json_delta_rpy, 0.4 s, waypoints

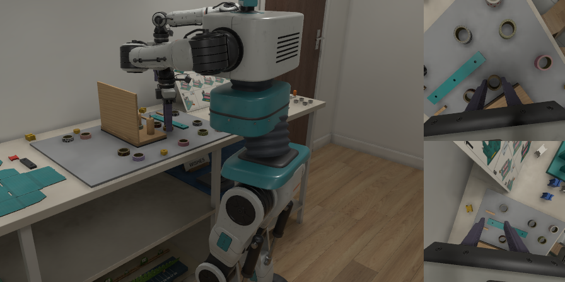R 610 -260 978, 0 0 -100, -100 -4 0, 56. L 452 -91 834, 0 -1 -100, -74 68 -1, 41. Base. Camera -456 1039 1359, 49 -79 -38, -85 -53 2

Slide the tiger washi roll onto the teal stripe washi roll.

{"right": {"position": {"x": -15.8, "y": 32.3, "z": -5.7}, "rotation": {"roll": 4.4, "pitch": 0.1, "yaw": 3.4}}, "left": {"position": {"x": 2.8, "y": 13.9, "z": 71.6}, "rotation": {"roll": 0.4, "pitch": 0.2, "yaw": 4.4}, "grip": 0.28}, "base": {"forward": -0.2, "left": 0.0, "turn_left": 0.0}}
